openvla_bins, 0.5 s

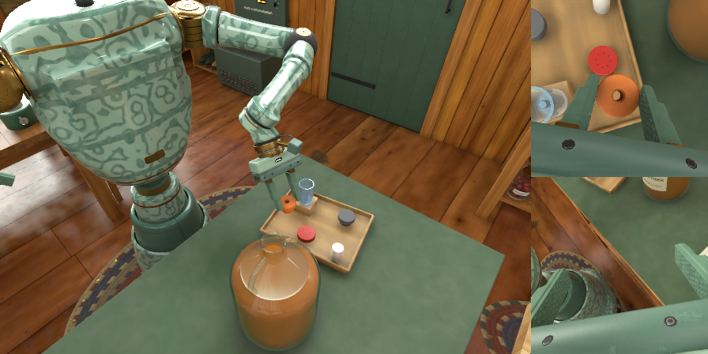R -421 44 485, 74 27 62, 32 67 -67, 110. L 53 56 747, 32 91 25, -85 39 -36, 42. Base. Camera 662, -5 -73 -68

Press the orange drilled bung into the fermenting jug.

128 128 128 128 128 128 255 117 96 47 130 158 156 75 128 128 128
